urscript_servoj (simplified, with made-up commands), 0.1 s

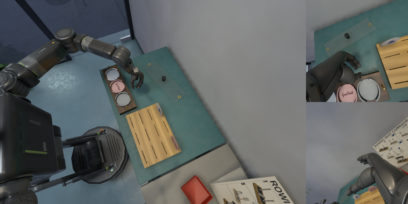R joints 22 59 28 111 -87 61 -109, 462 -370 427, 41 90 -14, 91 -41 0, 96, tips 15 -12 123, 21 106 124, 4 106 125, -13 107 122, -28 104 102. L joints 84 43 -80 91 79 -79 68, 518 163 116, -38 -33 -86, -87 -20 46, 14, tips 15 -33 124, 24 -61 125, 6 -61 126, -10 -40 66, -21 -39 60. Torso joints 272. Base. Camera 472 -249 840, 13 36 -92, 93 -37 -1
right: servoj([0.3799, 1.0343, 0.4886, 1.9298, -1.5184, 1.0702, -1.9056])
right: rq_move(0)
right: set_thumb([0.015, -0.012, 0.123])
right: set_index([0.021, 0.106, 0.124])
right: set_middle([0.004, 0.106, 0.125])
right: set_ring([-0.013, 0.107, 0.122])
right: set_little([-0.028, 0.104, 0.102])
left: servoj([1.4645, 0.7475, -1.3994, 1.5932, 1.3865, -1.3754, 1.1914])
left: rq_move(219)
left: set_thumb([0.015, -0.033, 0.124])
left: set_index([0.024, -0.061, 0.125])
left: set_middle([0.006, -0.061, 0.126])
left: set_ring([-0.010, -0.040, 0.066])
left: set_little([-0.021, -0.039, 0.060])
set_torso([0.272])
set_base([0.000, 0.000, 0.0000])

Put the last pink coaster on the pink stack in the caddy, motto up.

right: servoj([0.3839, 1.0376, 0.4880, 1.9290, -1.5164, 1.0708, -1.9031])
left: servoj([1.4796, 0.6507, -1.4121, 1.5846, 1.3295, -1.3166, 1.2587])
left: set_index([0.024, -0.062, 0.125])
set_torso([0.271])
set_base([0.000, 0.000, -0.0001])
